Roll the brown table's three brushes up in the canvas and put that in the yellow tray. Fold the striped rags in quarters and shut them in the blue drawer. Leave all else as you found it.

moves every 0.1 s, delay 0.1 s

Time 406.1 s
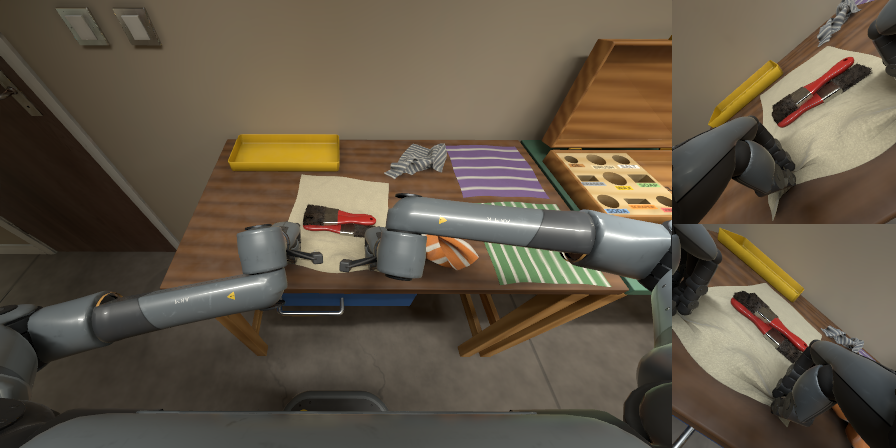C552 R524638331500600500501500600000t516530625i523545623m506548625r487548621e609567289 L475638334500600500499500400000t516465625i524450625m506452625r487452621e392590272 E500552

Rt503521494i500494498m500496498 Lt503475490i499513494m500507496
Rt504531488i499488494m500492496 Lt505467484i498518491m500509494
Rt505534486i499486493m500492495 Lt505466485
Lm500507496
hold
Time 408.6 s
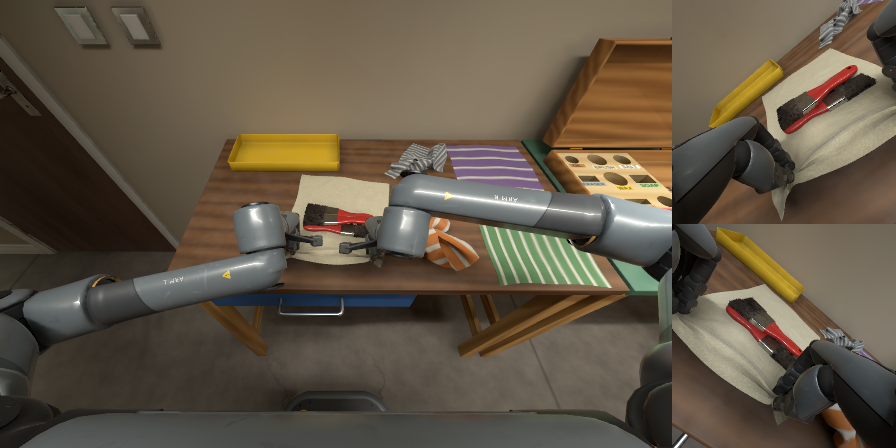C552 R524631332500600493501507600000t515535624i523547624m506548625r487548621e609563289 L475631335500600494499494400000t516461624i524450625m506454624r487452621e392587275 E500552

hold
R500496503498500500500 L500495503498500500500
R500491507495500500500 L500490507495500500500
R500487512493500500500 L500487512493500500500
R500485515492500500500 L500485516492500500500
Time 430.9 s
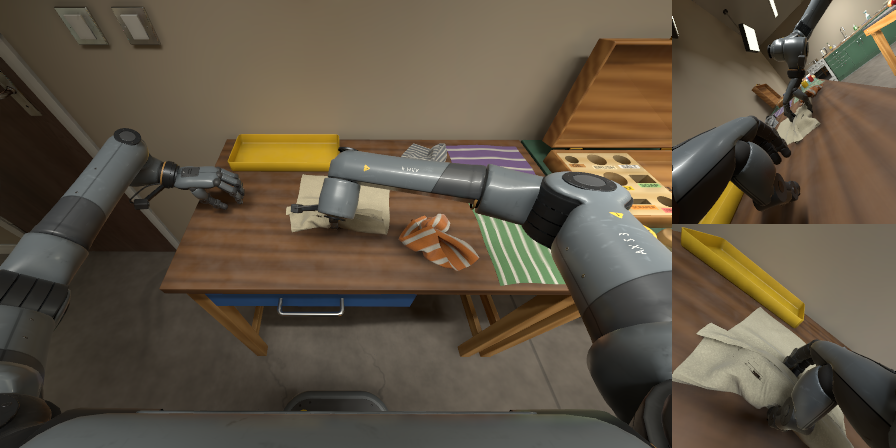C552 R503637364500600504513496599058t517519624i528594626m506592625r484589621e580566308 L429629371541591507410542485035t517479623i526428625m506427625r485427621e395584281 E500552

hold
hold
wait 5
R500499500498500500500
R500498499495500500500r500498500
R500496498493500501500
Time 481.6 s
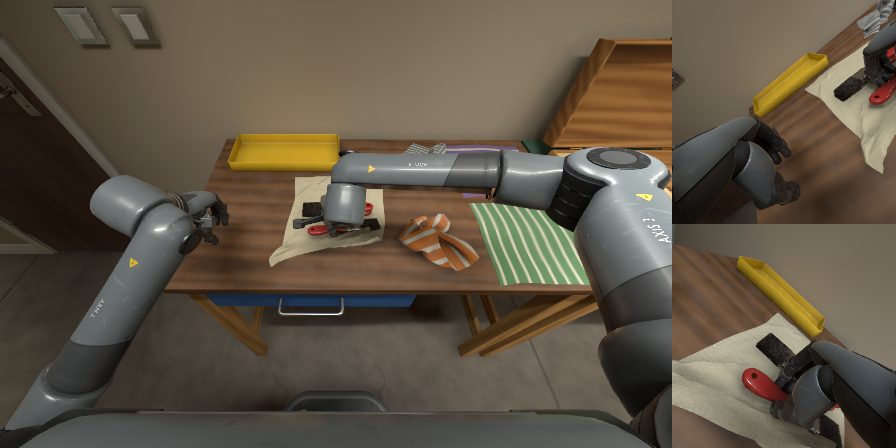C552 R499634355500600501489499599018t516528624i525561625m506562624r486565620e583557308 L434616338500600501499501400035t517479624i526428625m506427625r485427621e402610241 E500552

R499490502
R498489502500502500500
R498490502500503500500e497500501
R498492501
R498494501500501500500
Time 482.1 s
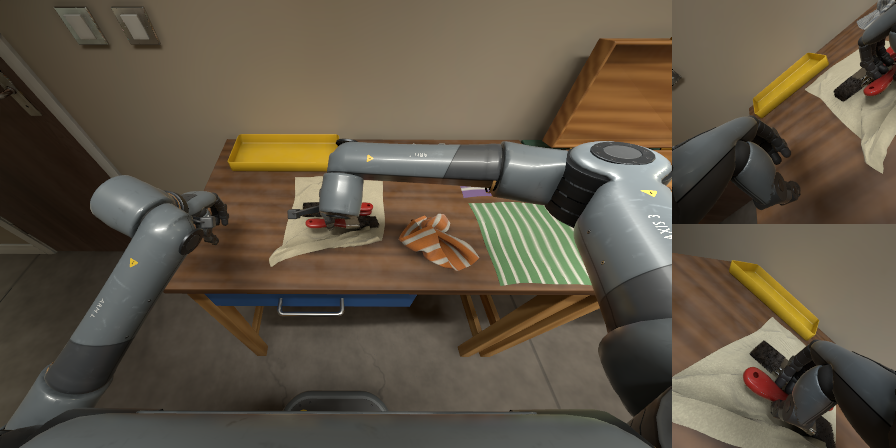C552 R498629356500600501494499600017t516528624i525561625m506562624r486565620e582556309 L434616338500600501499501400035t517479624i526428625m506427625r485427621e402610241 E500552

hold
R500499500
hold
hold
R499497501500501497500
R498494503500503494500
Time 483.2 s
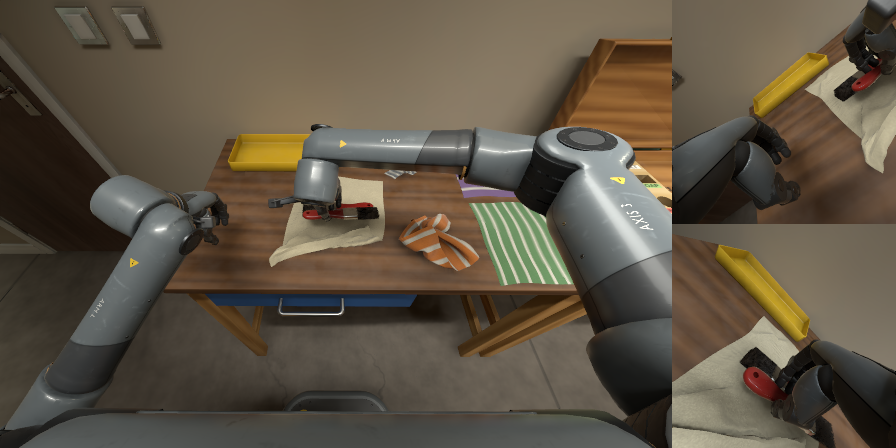C552 R496625361514599500503499600017t516528624i525561625m506562624r486565620e571553313 L434616338500600501499501400035t517479624i526428625m506427625r485427621e402610241 E500552

R496501519500502500500
R496501518500503500500
R497501516501503500500
R498501511501502500500
R500502506500502500500
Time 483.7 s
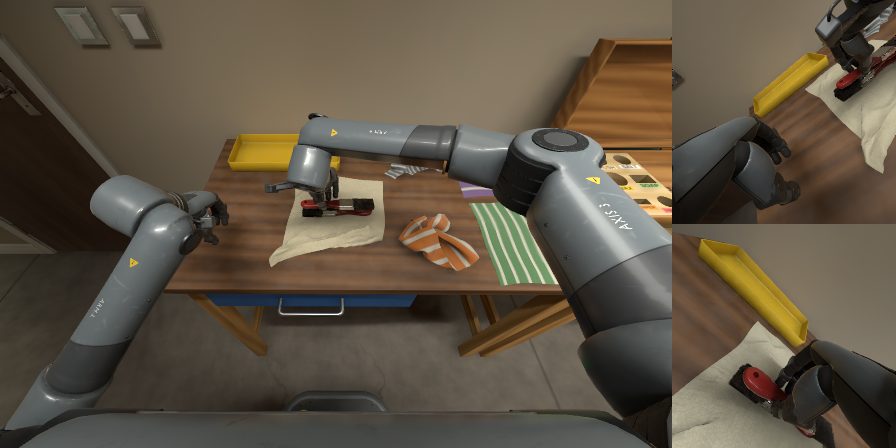C552 R494626371514599500508499600017t516528624i525561625m506562624r486565620e566555313 L434616338500600501499501400035t517479624i526428625m506427625r485427621e402610241 E500552

R500504502
R500505500
R500504500
R500503500
hold
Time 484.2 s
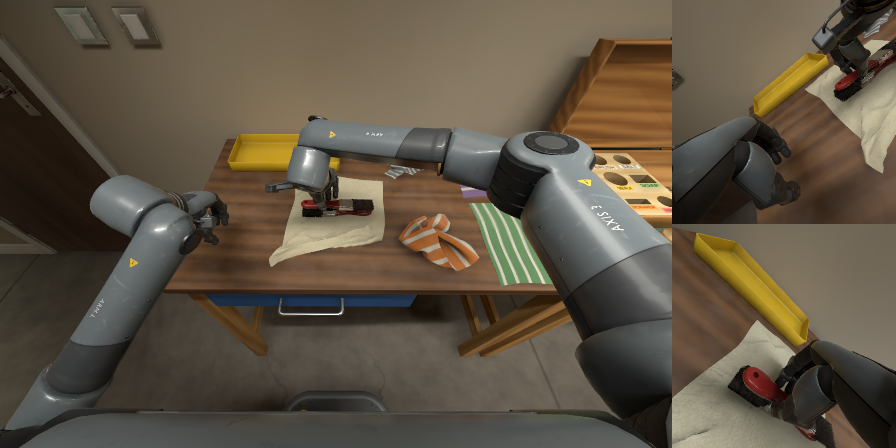C552 R494628371514599499509499600017t516528624i525561625m506562624r486565620e564556314 L434616338500600501499501400035t517479624i526428625m506427625r485427621e402610241 E500552

hold
hold
R500500500501500500500
R500501500503500500500
R500502500504500500500
R500502501505500499500
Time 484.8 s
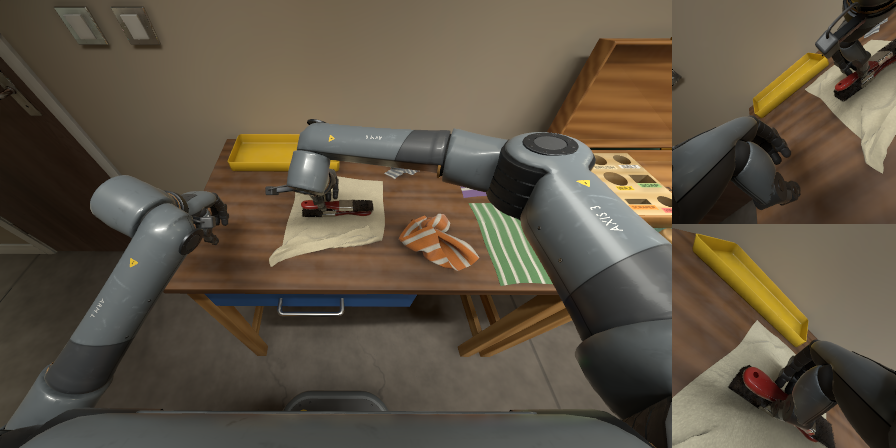C552 R494629371514599503509496600017t516528624i525561625m506562624r486565620e565556313 L434616338500600501499501400035t517479624i526428625m506427625r485427621e402610241 E500552

R501502501505500499500
R500502501505500500500
R500501500504500500500
R500501500
hold
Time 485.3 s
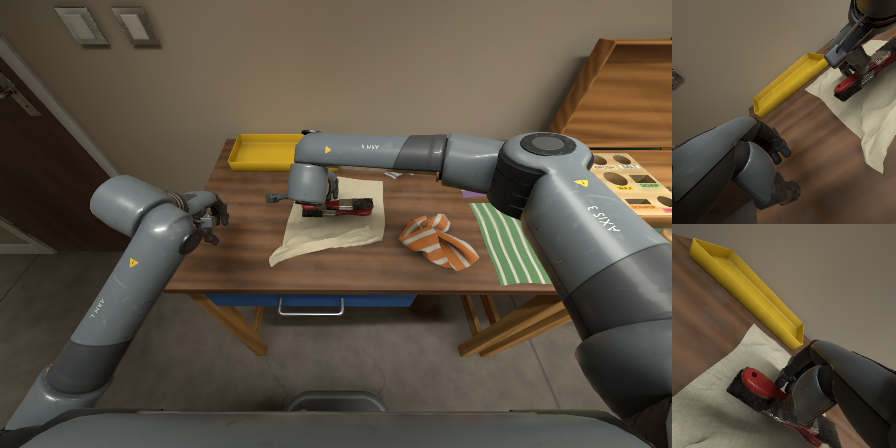C552 R494630372515598510509488599016t516529624i525560625m506562624r486565620e564556314 L434616338500600501499501400035t517479624i526428625m506427625r485427621e402610241 E500552

hold
hold
Rt501506499i500496499m500498500
Rt500499500i500499500m500499500
Ri500501500m500501500r500501500
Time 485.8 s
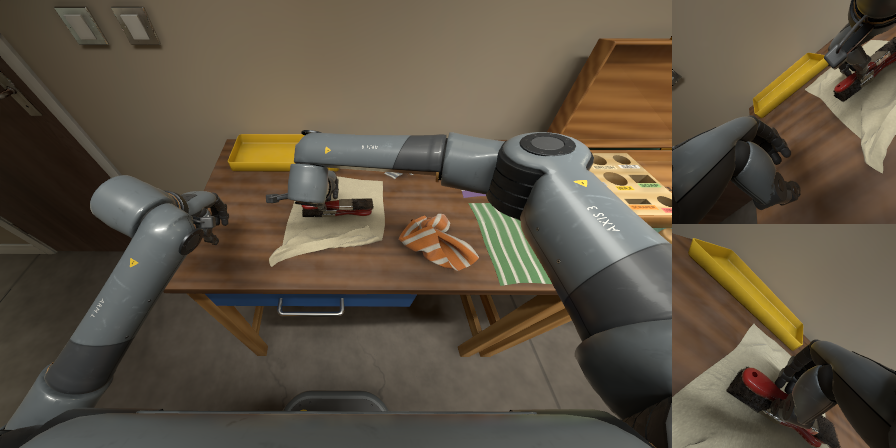C552 R494630372515598510509488599017t516529624i525561625m506562624r486565620e564556314 L434616338500600501499501400035t517479624i526428625m506427625r485427621e402610241 E500552

Rt500498500i500502500m500502500r500502500
Rt500498500i500502500m500503500r500503500
Rt500497500i500503500m500504500r500504500
R500500500501500500500t501493500i501511500m500509500r499509500
Rt501492500i501512500m500510500r499510501
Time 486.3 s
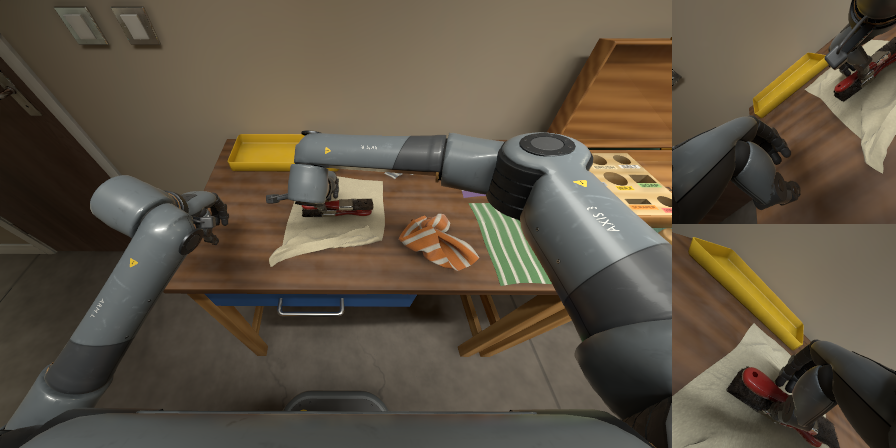C552 R494630372515598511509488599027t516524624i525566625m506568624r485571620e564556314 L434616338500600501499501400035t517479624i526428625m506427625r485427621e402610241 E500552

Rt501494500r499506501
Rr500501500
hold
hold
Rr500499500
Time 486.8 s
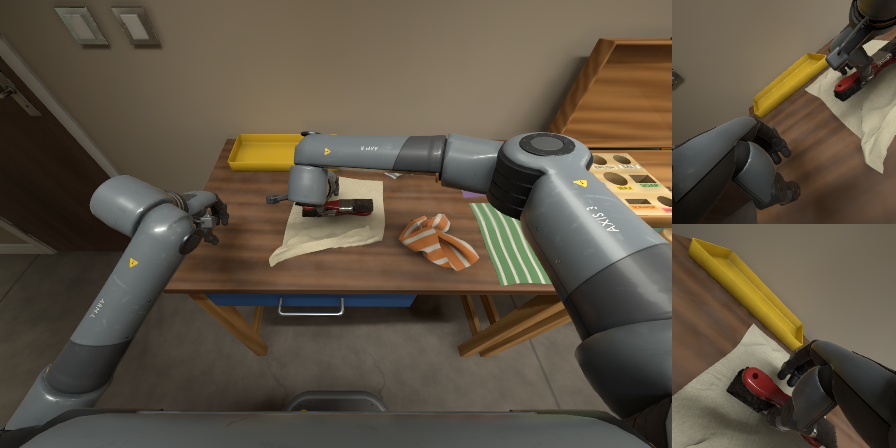C552 R494630372515598511509487599041t517518624i526575625m506575624r485576621e564556314 L434616338500600501499501400035t517479624i526428625m506427625r485427621e402610241 E500552

hold
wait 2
R500498499
R500495499
R500492499
R500490499
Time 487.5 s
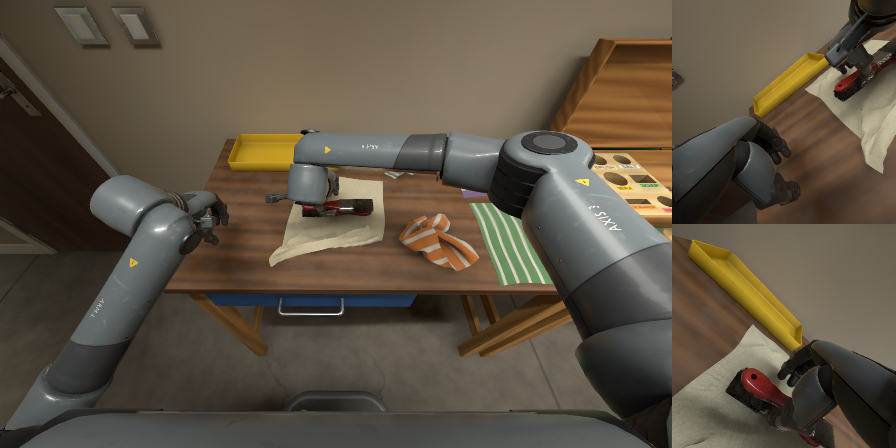C552 R494628372515598511509488599041t517518624i526575625m506575624r485575621e565555314 L434616338500600501499501400035t517479624i526428625m506427625r485427621e402610241 E500552

R500489499
R500489499
R502488499499499501500
R505488499498498502500
R514489499497498504500
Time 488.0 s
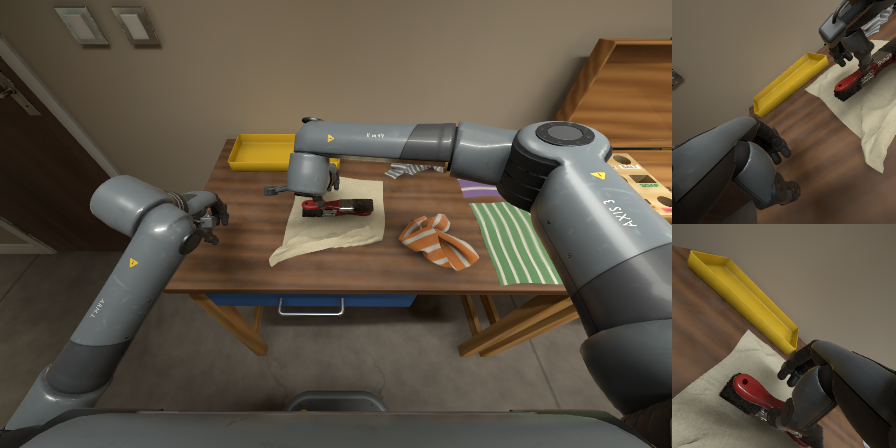C552 R495622371513599510508489599041t517518624i526575625m506575624r485575621e568552313 L434616338500600501499501400035t517479624i526428625m506427625r485427621e402610241 E500552

R522490499496498505500e531499493
R531489499496497504500e536496490
R538489499496497504500e541493486
R544489499496497505500
R547490498496498505500
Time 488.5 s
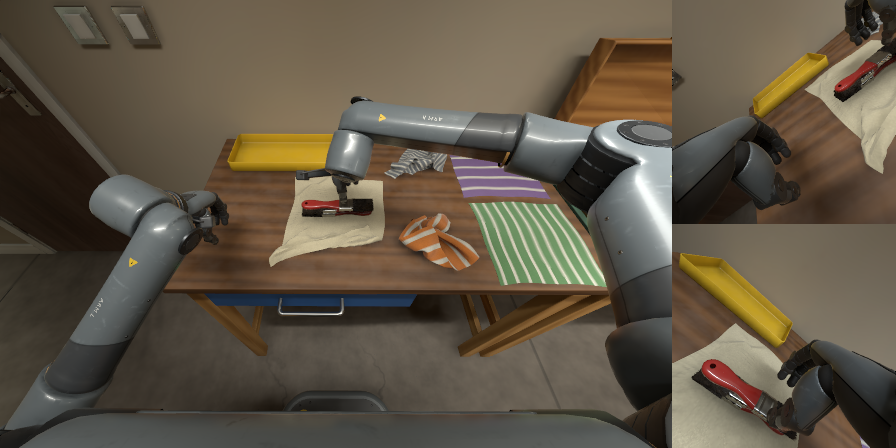C552 R512616370504600504503496600041t517518624i526575625m506575624r485575621e588549306 L434616338500600501499501400035t517479624i526428625m506427625r485427621e402610241 E500552

R539492498496498503500
R527493499497498502500
R514497500
hold
hold
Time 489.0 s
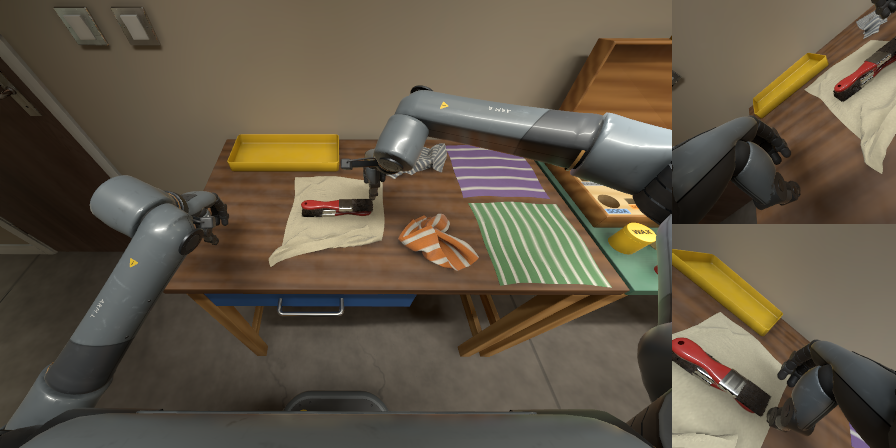C552 R525613369500600500501500600041t517518624i526575625m506575624r485575621e599546300 L434616338500600501499501400035t517479624i526428625m506427625r485427621e402610241 E500552

hold
R500500505500501500500t500498500i500502500m500503500r500503500 L506497509t500502500i500498500m500498500r500498500
R501501511t500492500i501508500m500508500r499508500 L512496519t500508500i501492500m500492500r499492500
R501503518500501500500t500492500i501508500m500508500r499509500 L517496529t500511500i501489500m500489500r499489500
R500505522 L521496536
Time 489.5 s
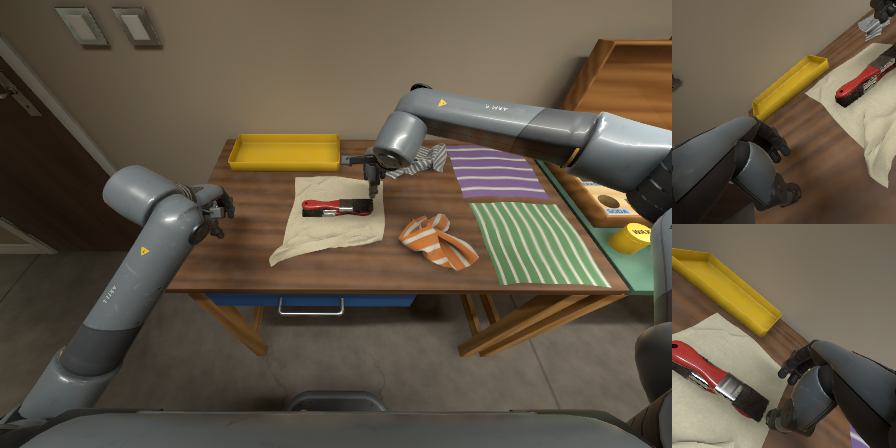C552 R525614374500600500502500600053t517512624i527582625m506582624r484582621e597547301 L439615345500600501499501400049t517486624i526421625m506420625r484420621e403610251 E500552

R501506522500502500500r500502500 L524496538
R501507520m500501500 L524497537
R501507519 L524497536
R501508520501501500500 L524498535
R501511521 L525500536
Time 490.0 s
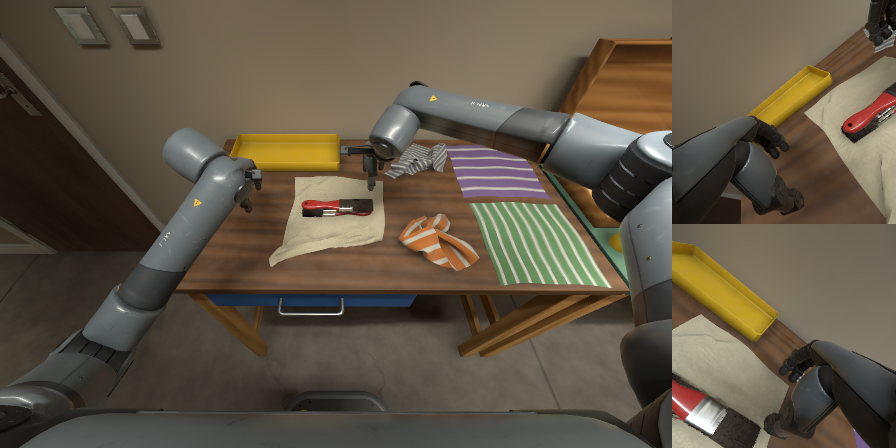C552 R525618386500600500504500600058t517510624i527584625m506584624r484584621e591551305 L452613366499600500499500400058t517490624i527417625m506416625r484416621e411607273 E500552

R501514520500501500500 L527502537
R501516518 L529506538
R501516515501501500500 L532510540
R501514509501501500500 L532514540
R500512504 L530517538
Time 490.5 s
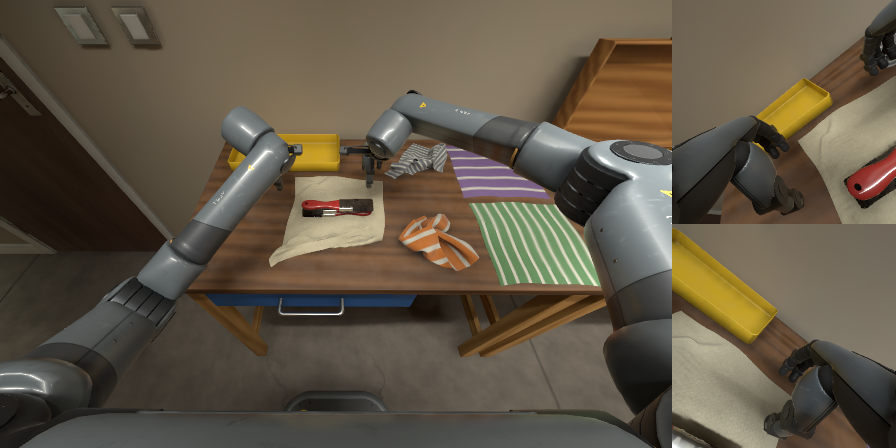C552 R526626395500600500506500600058t517510624i527584625m506584624r484584621e585556308 L469619389499600500499500400058t517490624i527417625m506416625r484416621e425601290 E500552

R500510501 L526518531
R500509500 L520518524
R500509500 L512518515
R499509500 L505518507
R499508499 L501518503
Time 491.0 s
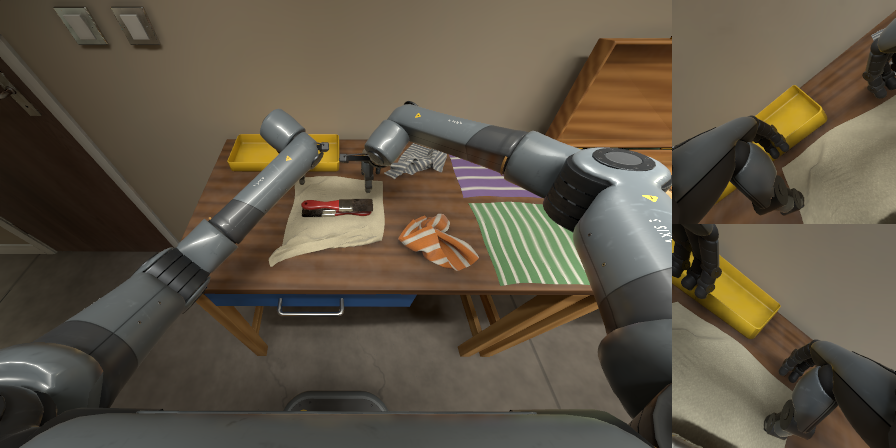C552 R526631395500600500506500600058t517510624i527584625m506584624r484584621e583558308 L477627399500600500499500400058t517490624i527417625m506416625r484416621e435597296 E500552

R500507499 L499517502500500500500
R500505500 L500514501
R500503500 L500510500
L500505499
R500500500
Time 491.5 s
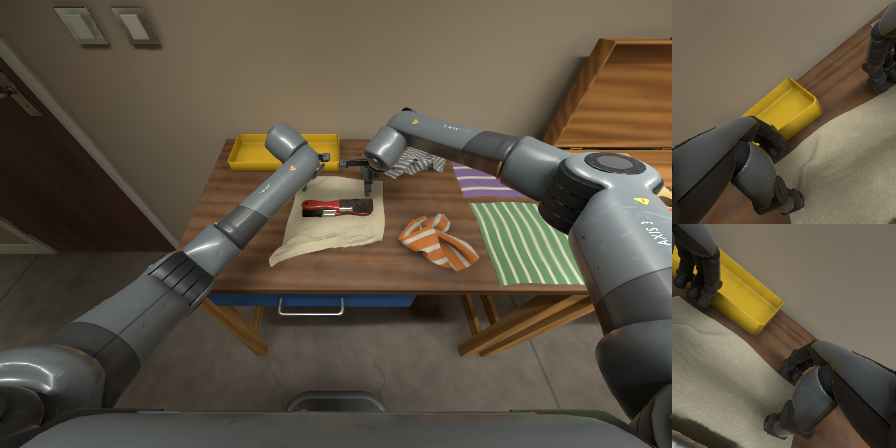C552 R526634395500600500506500600058t517510624i527584625m506584624r484584621e583559308 L477634400500600500499500400058t517490624i527417625m506416625r484416621e436598296 E500552

hold
hold
R500502500 L500502500
R500503500 L500503501
R500505500 L500505501
R500506500 L500506501
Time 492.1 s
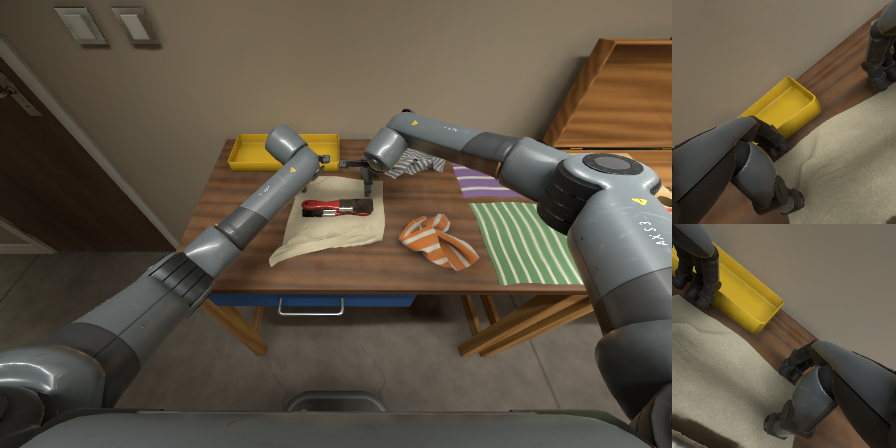C552 R526635395500600500506500600058t517510624i527584625m506584624r484584621e582560308 L477635400500600500499500400058t517490624i527417625m506416625r484416621e436598296 E500552

R500507500 L500507501
R500507501 L500507502
R500505501 L500505501
R500503500 L500503501
R500504500 L500503501m500499500
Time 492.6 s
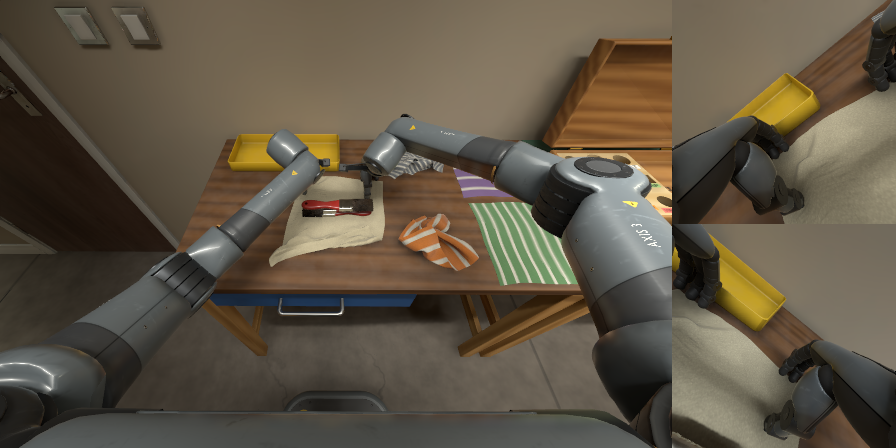C552 R526638396500600500506500600058t517510624i527583625m506584624r484584621e581561309 L477638401500600501499501400057t517490624i527417625m506417624r484416621e437598296 E500552

hold
hold
R500504499t500505500i500496500m500495500r500495500 L500503500t500495500i500505500m500505500r500505500
L500503499t500496500
R500504498i500496500m500495500r500495500 Li500505500r500505500
R501504498t501505500i500495500m500495500r500495500 L499503499t501496500i500505500m500505500r500505500
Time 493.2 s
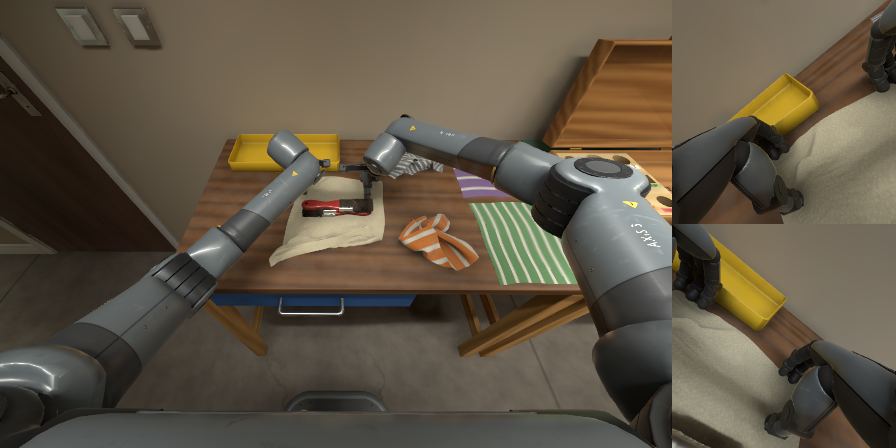C552 R526638396500600500506500600053t516511624i527581625m506580624r484580621e581561309 L477638400500600501499501400052t516489624i527420625m506421624r484420621e437598296 E500552

R501504499i500495500m500495500r500495500 L499503498t501496500i500505500m500505500r500505500
R501504499t501504500i500495500m500495500r500495500 Lt501496500i500505500m500505500r500505500
R501504498t500505500i499494500m500495500r500495500 L500503499t500495500i499506500m500505500r500505500
R501504498i499494500m500495500r500495500 L500503499i499506500m500504500r500505500
R501504498t500505500i499494500m500495500r500495500 L500503499t500495500i499506500m500505500r500505500
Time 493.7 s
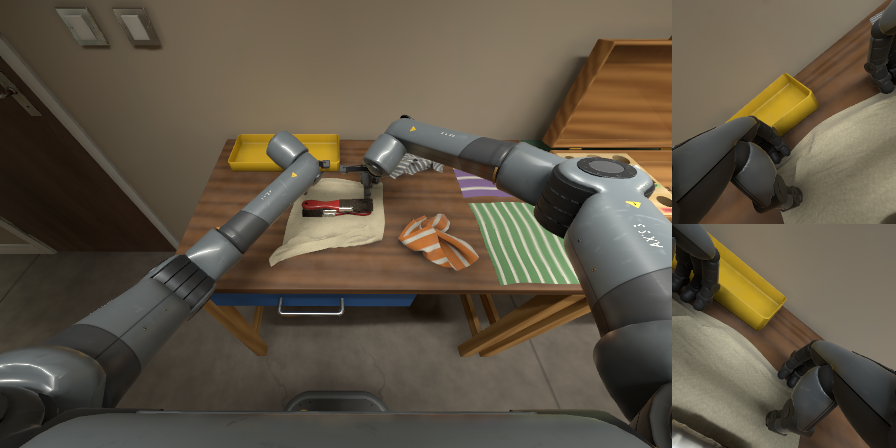C552 R526637394500600500506500600042t516515624i526575625m506572624r485572621e582561309 L477638400500600501499501400041t516485624i526427625m506428624r485428621e437599295 E500552

Rt500505500i499494500m500495500r500495500 L499503499t501494500i499506500m500504501r500505500
R501504499t500505500i499493500m500495500r500495500 L499503498t501494500i499506500m500504501r500505500
R501504498t501506500i499493500m500495500r500496500 Lt501494500i499506500m500505500r500505500e495500499
R501504498t501506500i499493499m500495500r500495500 L499504499t500494500i499506500m500506500r500505500
Rt500506500i499493499m500495500r500495500 L499504499t500493500i499506500m500506500r500506500
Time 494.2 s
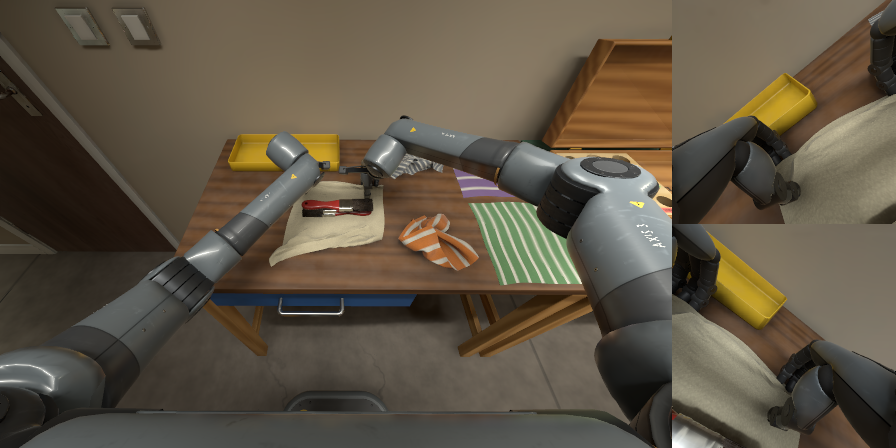C552 R526637393500600501506499600028t516521624i525566625m506564624r486565621e583561308 L477638399500600501499501400027t517479624i525436625m506435625r486436621e435599295 E500552

R501504499t500506500i499494500m500495500r500495500 L499504499t500492500i499507500m500506500r500506500
R501504499t500507500i500496500m500495500r500495500 L499504499t500492499i499507499m500506499r501506500
R501504499t500507500i500495500m500495500r500495500 L499504499t500491499i499507499m500506499r501506500
R501505499t500508499i499494500m500495500r500495500 L499504499t501491499i499506500m500505500r501506500
Rt500509499m500495500r500495500 Li500505500m500504500r501506500
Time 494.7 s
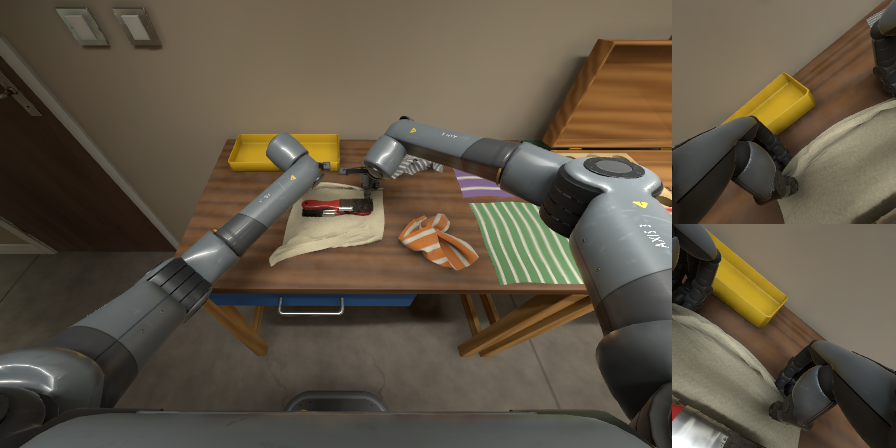C552 R526637392500600500506500600014t516527624i524557625m506557625r487557621e584561308 L477638397500600500499500400009t516471624i524446625m506444624r487445621e435600294 E500552

R501505500t501509499i499494500m500495500r500495500 L499504500t501493500i499506499m500504501r501506500
Ri499494499m500495500r500495500 Lt500494500m500505500r500505499
Rt500506500i499494499m500495500r500495500 Lt500494500m500505500
Rt500506500m500496500r500496500 Lt500495499m500502499
Rt500507499 Lt501486496i499508497m500504498
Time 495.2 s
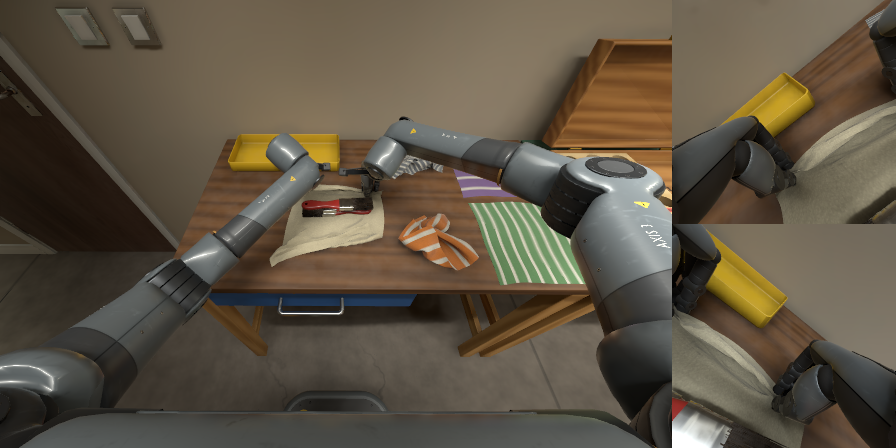C552 R526637392500600501506499600000t517534624i524550625m506550625r487549621e584560308 L477638397500600501499501400000t516466625i524450625m506450625r487452621e434600294 E500552

R501505500t501509498i500496499m500497499 Lt503475490i499514494m500507496
Rt502520493i499490496m500493497 Lt504467486i498519491m500509495
Rt503530488i499484493m500490495 Lt504468486
Rt504531486i499482491m500491495
L498504501
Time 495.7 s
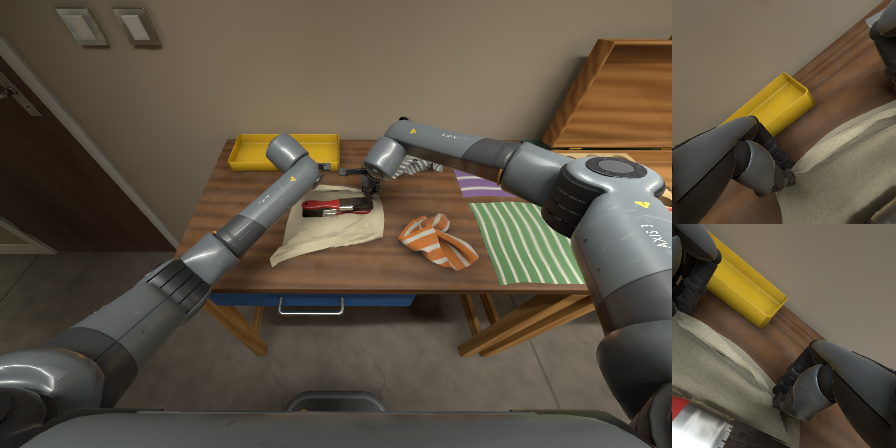C552 R526637392500600501506499600000t516537624i524548624m506547625r487548621e584560308 L477638397500600501499501400000t516464624i524450625m506451625r487452621e435600294 E500552

hold
hold
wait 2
R501502500500500500500 L498501500501500500500
R501499499501500500500 L498499500
R501495498502500500500 L499495499502500500500
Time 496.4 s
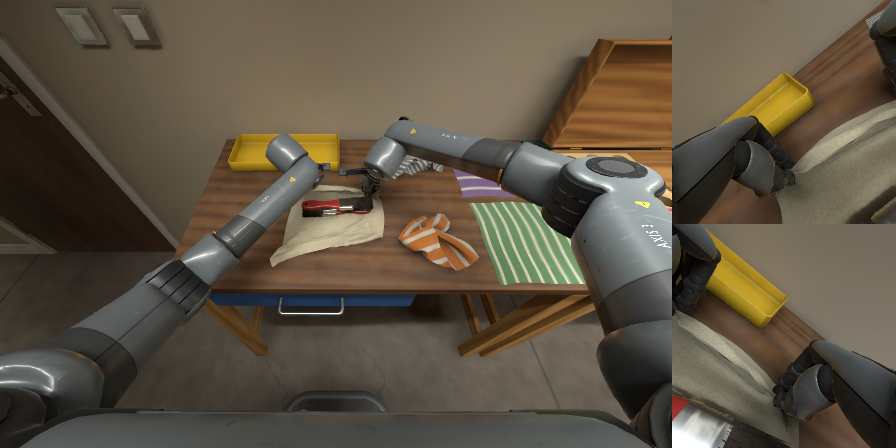C552 R526637391500600501506499600000t516538623i524549624m506547625r487548621e585560308 L477637396500600501499501400000t516464624i524450625m506451625r487452621e434600293 E500552

R501492498503500500500 L499491497504500500500
R500490497504499500500 L500489496504500500500
R499489497504499500500 L500489497503500500500
R500489498503500500500 L500489497503500500500
R500490498503500500500 L499490497503500500500
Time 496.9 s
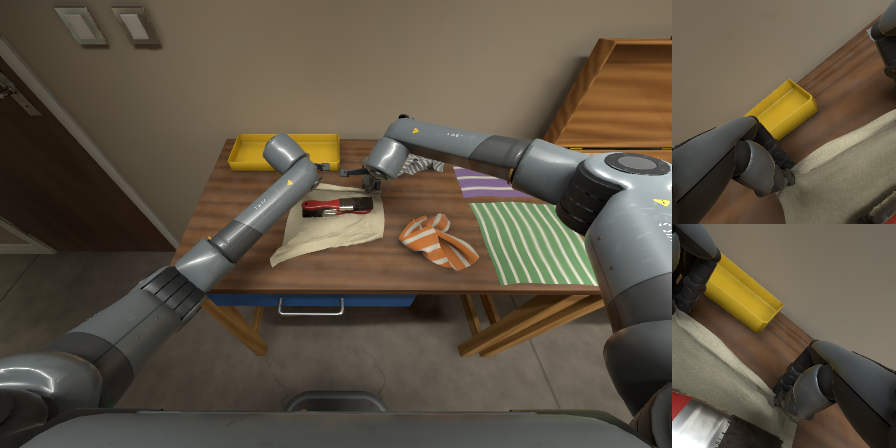C552 R526633390500600507505493600000t515539623i524549624m506545624r487548621e588557306 L477633395500600507499507400000t516464624i524450625m506451625r487452621e432602291 E500552

R500492498503499500500 L499493498503500500500
R500495498 L500495498
R500497499
R500499500 L500499500
hold
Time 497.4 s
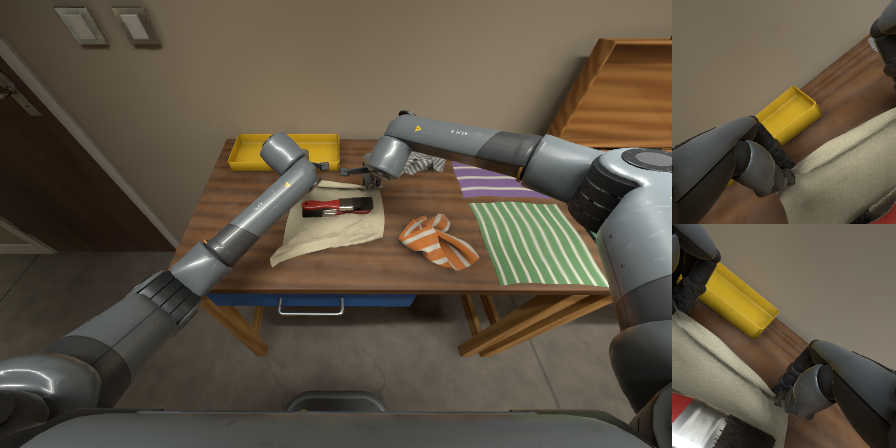C552 R526629390500599510504490599000t515540623i524549624m506545624r487548621e589556306 L477630394500599511499511401000t516464624i524450625m506451625r487452621e430603290 E500552

hold
hold
hold
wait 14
R500498499502500500500 L500497498502500500500
R500496497 L500495496503500500500
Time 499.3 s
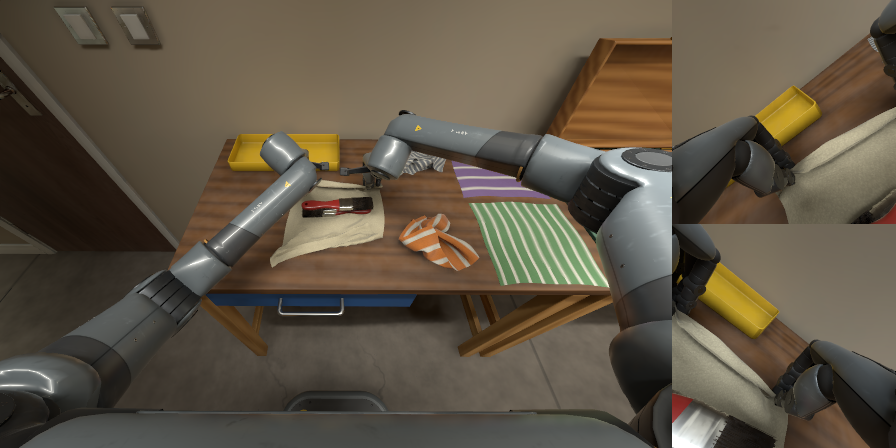C552 R526629389500599511504489599000t515540623i524549624m506545624r487548621e590556305 L477629394500599511499511401000t516464624i524450625m506451625r487452621e430603289 E500552

R500494495503499500500 L499493494503500500500
R500493495504499500500 L499491492504500500500
R500494494504499500500 L500491491505500501500
R500494494504499499500 L500492491504500501500
R500495494504499499500 L499494491504500500500
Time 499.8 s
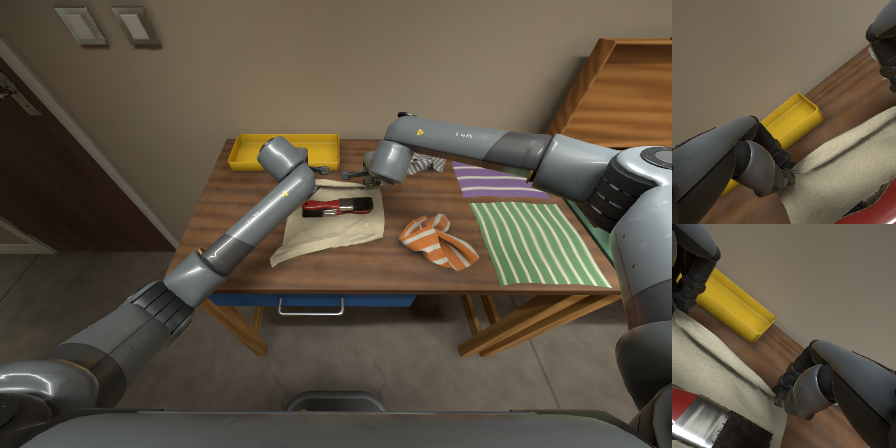C552 R526626387500598518502482598000t515540623i524549624m506545624r487548621e593554304 L477625390500598519499519402000t516464624i524450625m506451625r487452621e427605285 E500552

R500495493504499500500 L499494491504500500500
R501496493504499500500 L500495491505500500500
R500497493505499500500 L500496490505500500500
R500498492505500500500 L500498489504500500500
R500498492505500500500 L499498489504500500500
